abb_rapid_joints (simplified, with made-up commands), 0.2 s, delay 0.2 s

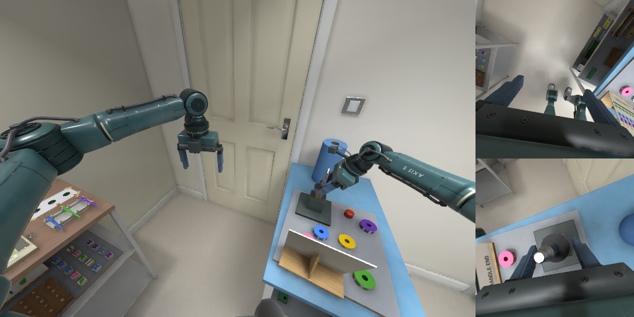R joints 78 39 -82 60 -77 68 -52, 622 -236 140, 18 43 -88, 92 -39 0, 63. L joints 96 38 -86 84 94 -98 47, 524 201 256, 0 0 -100, 0 -100 0, 110. Torso joints 314. Base. Camera 117 15 568, 83 14 -55, 16 -99 0
T_ROB_R: MoveAbsJ [78.2,39.4,-81.5,60.1,-76.8,68.0,-52.0], v10, fine, tool0;
T_ROB_R: g_MoveTo 63.2;
T_ROB_L: MoveAbsJ [96.0,37.9,-86.5,84.2,94.0,-97.6,46.8], v10, fine, tool0;
T_ROB_L: g_MoveTo 110.0;
Set_torso [314.2];
Set_base [0.0,0.0,0.0];

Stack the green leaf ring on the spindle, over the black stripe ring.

T_ROB_R: MoveAbsJ [78.2,44.6,-80.7,64.7,-75.8,69.3,-52.8], v150, fine, tool0;
T_ROB_R: g_MoveTo 75.2;
T_ROB_L: MoveAbsJ [96.0,37.9,-86.5,84.3,94.0,-97.6,46.9], v10, fine, tool0;
Set_base [0.0,0.1,0.0];
